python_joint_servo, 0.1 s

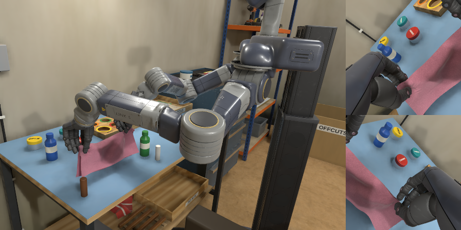R joints -28 68 -55 62 13 -101 75, 501 182 130, 4 -2 -100, 99 -14 4, 0, tips 18 37 122, 21 56 124, 4 46 125, -12 47 121, -28 88 110. L joints 66 78 -82 76 95 -59 -32, 567 344 116, 4 -1 -100, -81 59 -4, 0, tips 16 -39 123, 21 -53 125, 4 -52 125, -12 -47 122, -27 -49 110. Torso joints 537. Base. Camera 138 969 501, 21 -92 -33, -97 -24 7
right.servo_j([-0.492, 1.189, -0.966, 1.082, 0.220, -1.758, 1.317])
right.gripper.move(0.000)
right.move_thumb(0.018, 0.037, 0.122)
right.move_index(0.021, 0.056, 0.124)
right.move_middle(0.004, 0.046, 0.125)
right.move_ring(-0.012, 0.047, 0.121)
right.move_little(-0.028, 0.088, 0.110)
left.servo_j([1.158, 1.359, -1.435, 1.330, 1.663, -1.038, -0.562])
left.gripper.move(0.000)
left.move_thumb(0.016, -0.039, 0.123)
left.move_index(0.021, -0.053, 0.125)
left.move_middle(0.004, -0.052, 0.125)
left.move_ring(-0.012, -0.047, 0.122)
left.move_little(-0.027, -0.049, 0.110)
torso.move(0.537)
base.move(0.000, 0.000, 0.000)

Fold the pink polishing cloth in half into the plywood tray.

right.servo_j([-0.502, 1.219, -0.958, 1.075, 0.225, -1.778, 1.305])
right.move_thumb(0.017, 0.044, 0.120)
right.move_index(0.021, 0.055, 0.122)
right.move_middle(0.004, 0.042, 0.123)
right.move_little(-0.028, 0.089, 0.109)
left.servo_j([1.164, 1.395, -1.428, 1.336, 1.696, -1.046, -0.557])
left.move_thumb(0.016, -0.053, 0.118)
left.move_index(0.020, -0.044, 0.122)
left.move_middle(0.004, -0.048, 0.123)
